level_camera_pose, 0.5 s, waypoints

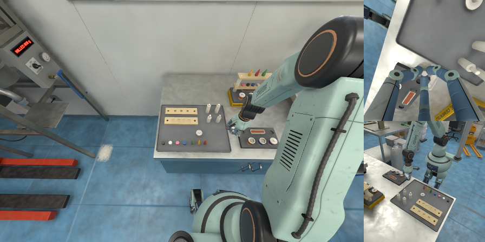R 305 683 348, -1 100 0, 1 0 100, 9, tips 0 -12 146, 11 6 146, -11 6 146. Base. Camera 782, 0 86 52, 100 0 0
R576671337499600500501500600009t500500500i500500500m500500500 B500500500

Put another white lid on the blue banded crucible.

R611672328500600500501500600000t500508496i490494494m510495494
